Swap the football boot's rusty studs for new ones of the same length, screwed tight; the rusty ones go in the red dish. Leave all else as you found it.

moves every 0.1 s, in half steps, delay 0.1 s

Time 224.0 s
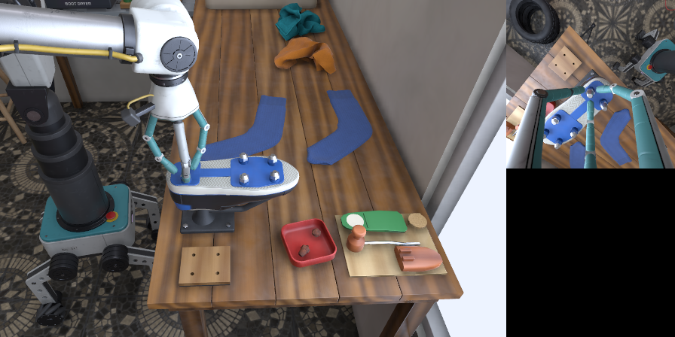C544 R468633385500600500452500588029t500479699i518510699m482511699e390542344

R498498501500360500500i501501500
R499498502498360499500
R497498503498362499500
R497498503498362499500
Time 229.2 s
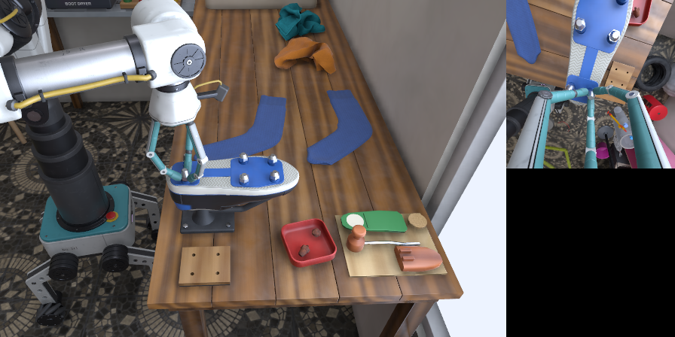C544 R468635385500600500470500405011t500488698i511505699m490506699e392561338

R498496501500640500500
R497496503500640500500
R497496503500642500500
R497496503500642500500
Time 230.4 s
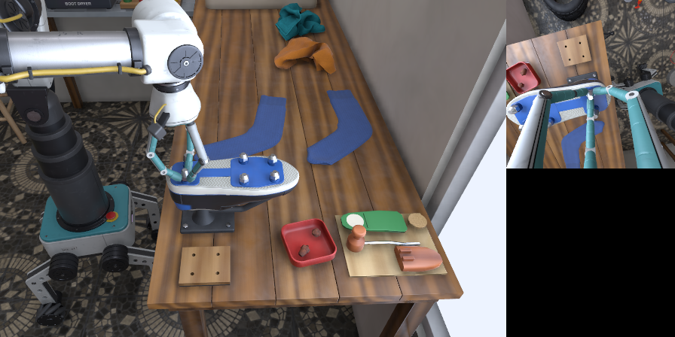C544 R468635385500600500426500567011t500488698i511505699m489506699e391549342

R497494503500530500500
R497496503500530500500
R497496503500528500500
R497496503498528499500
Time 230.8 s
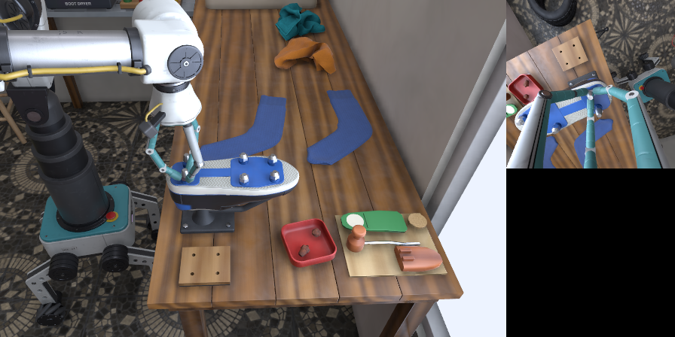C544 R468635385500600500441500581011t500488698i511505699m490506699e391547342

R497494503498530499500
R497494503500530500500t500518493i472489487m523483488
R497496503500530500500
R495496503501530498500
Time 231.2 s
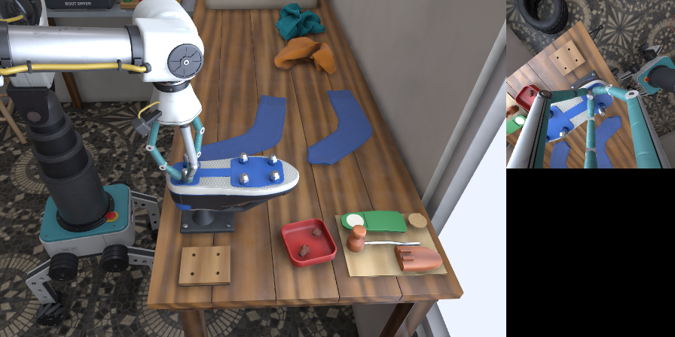C544 R468635385500600500454500589011t500488698i512504699m490507699e391546343

R495494503501530498500
R495494503500530500500i471491487m522481488
R497496503500530500500
R497496503500530500500
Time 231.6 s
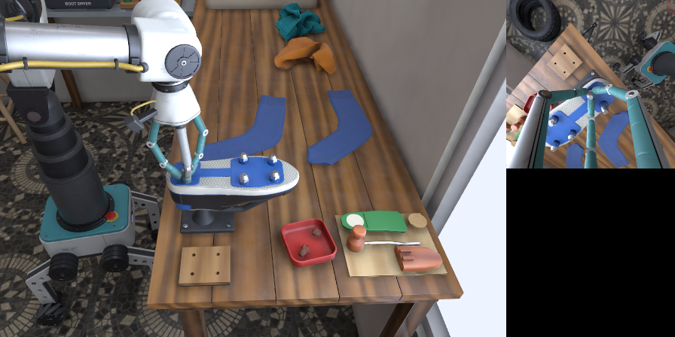C544 R468635385500600500470500595011t500488698i512504699m491507699e390544344

R497494503500530500500
R495494503500530500500i470493487m520480488
R495494503500530500500
R495496503500530500500
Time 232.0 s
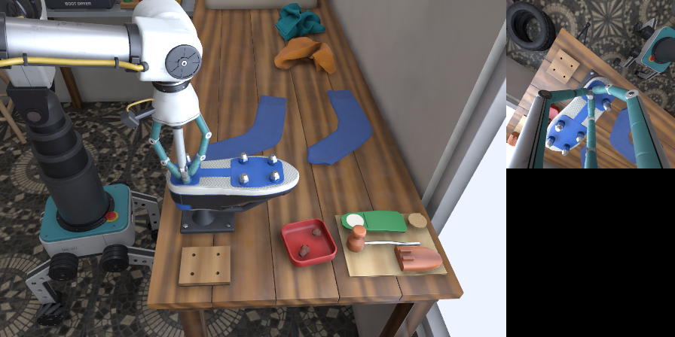C544 R468635385500600500488500599011t500488698i512503699m491507699e391542345

R495496503500530500500i469494487m519478488
R495494503500530500500
R495494503500530500500
R495496503500532500500i468496487m518476488
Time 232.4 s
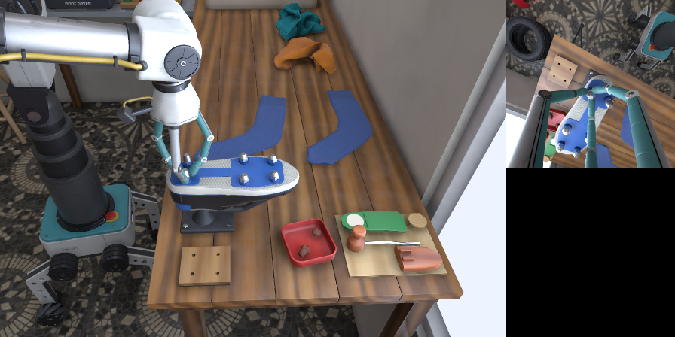C544 R468635385500600500503500600012t500487698i513503699m491508698e391540346

R495496503500532500500
R497494503500532500500i468498487m517473488
R501494502500528500500t501519493i471500489m519472487
R502494501500520500500
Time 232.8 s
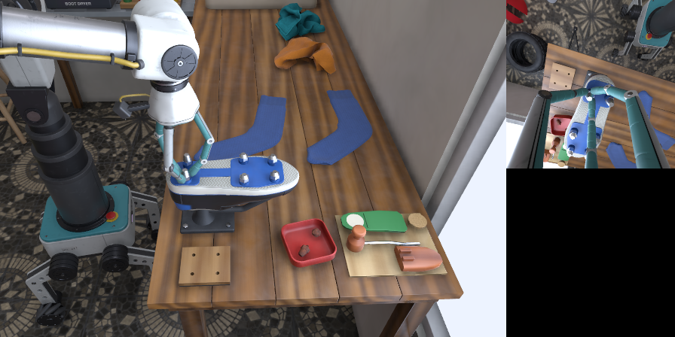C544 R467635385500600500523500597011t500488698i509501698m490509699e391537347

Ri472502489m518470487
hold
Ri471504489m517469486
hold
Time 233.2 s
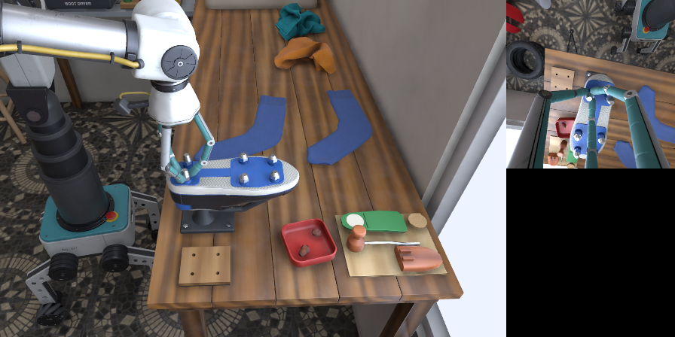C544 R467635385499600500529500596011t500488698i509500698m490509699e391537347

hold
R502496501499484498500t500510497i488499496m512488495
R502496501499468498500t500499500i500499500m501500500
R502496501501450498500i501501500m499500500
R502496501500442500500t500499500m498500500
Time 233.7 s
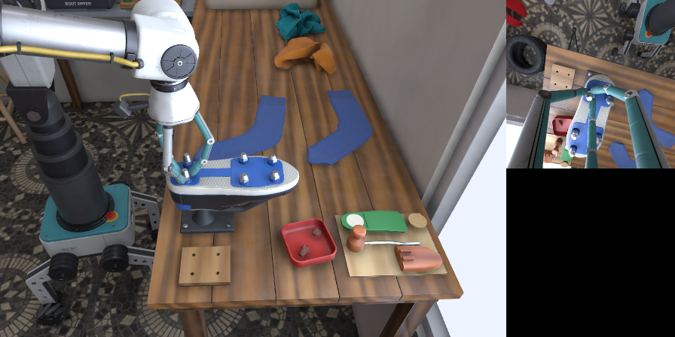C544 R467635385500600500515500599014t500486698i511501698m489511699e390538346

R502496501500456500500t500499500i500501500m498500500
Rt500498500i501501500m498501500
Rt500494500i506506500m495502500
Rt500493500i507509500m495501500
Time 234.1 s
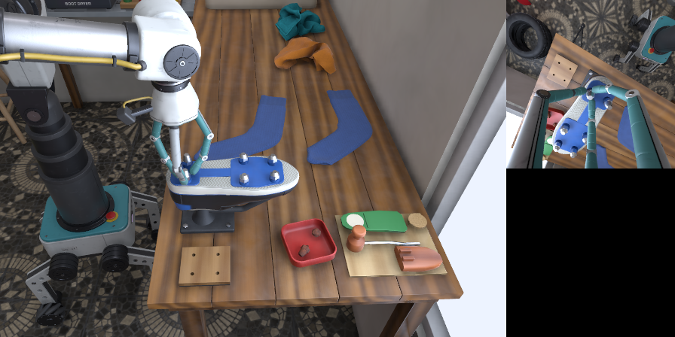C544 R468635385500600500496500600019t500484699i514503699m487511699e391541345

R498498501500498500500t500496501m496500500
Ri502503501m498499500
hold
Rm499500500
hold
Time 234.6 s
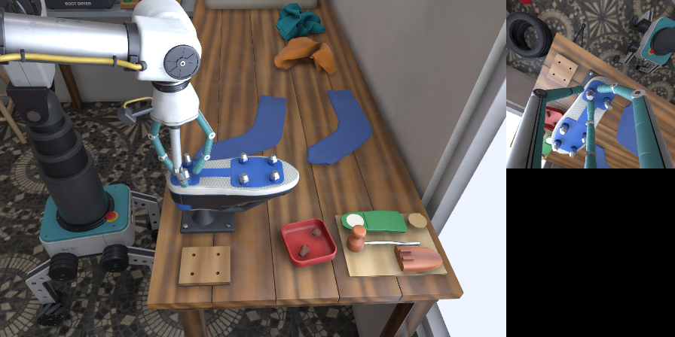C544 R468635385500600500495500600031t500478700i519511699m481511699e391541345

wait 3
R499464504499494498500t500494500i504503500m495502500e490500497
R503434505496484493500t500489500i509506500m490505500
R513416506486464482500t500485500i513508500m487508500
R521422506477442469500t500484500i515509500m485509500
R531436506469430463500t500483500i515509500m485509500
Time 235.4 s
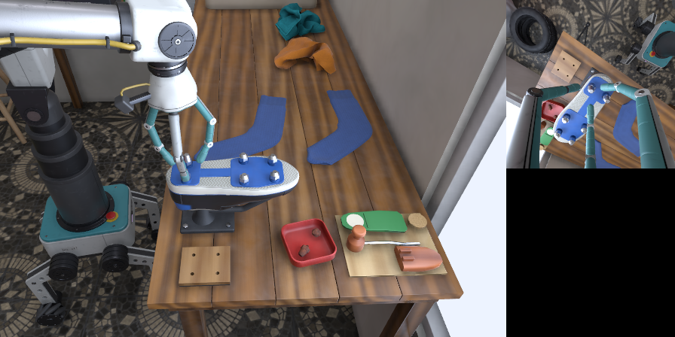C544 R469627385504600498487503599052t500467700i528516700m472516700e388539346

R535448507463426461500t500483500i515509500m485509500
R537458508456426463500t500483500i515509500m485508500
R537464508452428464500t500484500i515508500m485508500
R535468507449434467500
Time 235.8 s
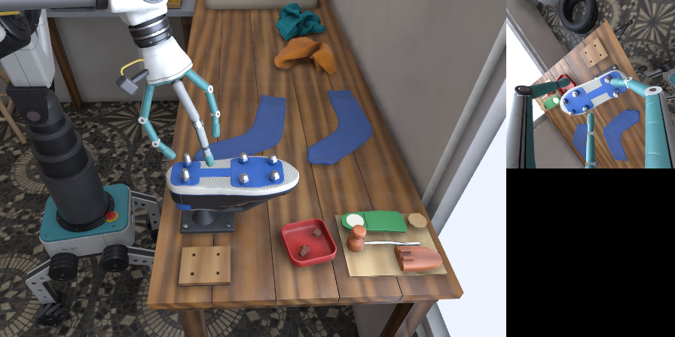C544 R478617385532593483447533578103t500441700i550529700m450529700e382536347

R531470506448440471500
R526476505454450479500
R519482505462460486500
R512488503475474493500
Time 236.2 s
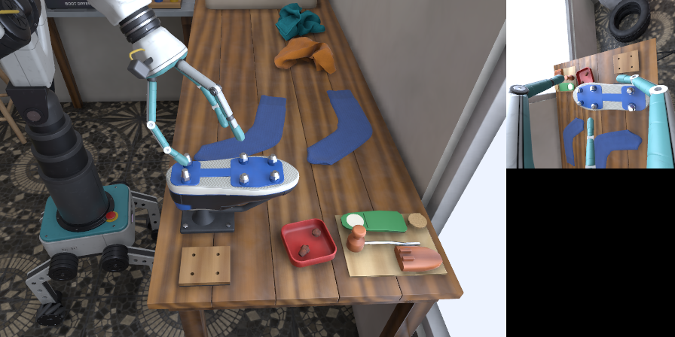C544 R484612385552581473434558548119t500434700i557533700m443533700e380534348

hold
hold
hold
hold
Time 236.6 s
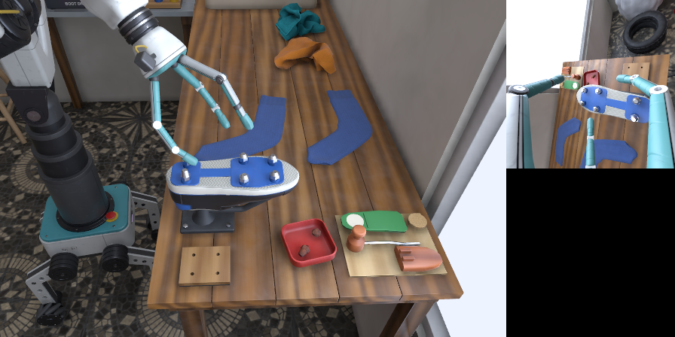C544 R486611385557577471431564533119t500434700i557533700m443533700e380533348

R497498503
hold
hold
hold
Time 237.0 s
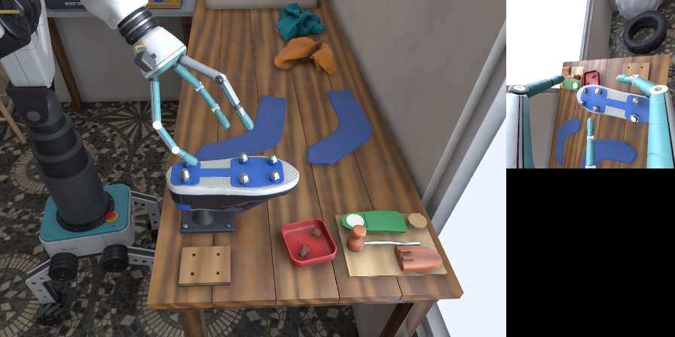C544 R486611385557577471431564533119t500434700i557533700m443533700e380533348

hold
hold
hold
hold
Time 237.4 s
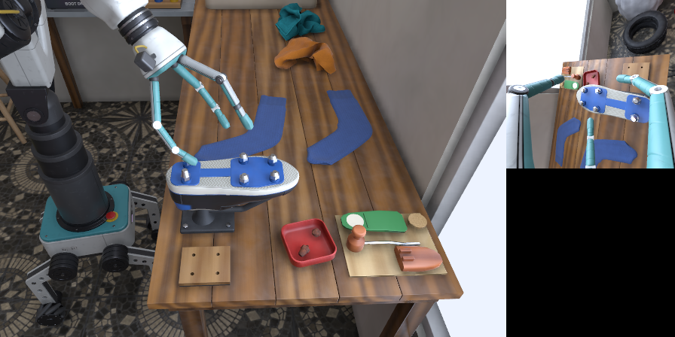C544 R486611385557577471431564533119t500434700i557533700m443533700e381533348

done
